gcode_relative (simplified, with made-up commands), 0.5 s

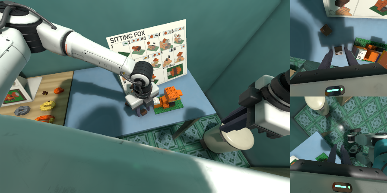R 300 -220 168, 0 0 -100, -95 31 0, 17. L 362 72 19, 0 0 -100, 74 -67 0, 49. Head 12 57. Camera 138 15 509, 53 11 -84, 21 -98 0

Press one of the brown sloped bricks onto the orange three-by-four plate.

T2 G91 G1 X-0.2 Y0.0 Z-0.9 A0.0 B0.0 C0.0 S0.0
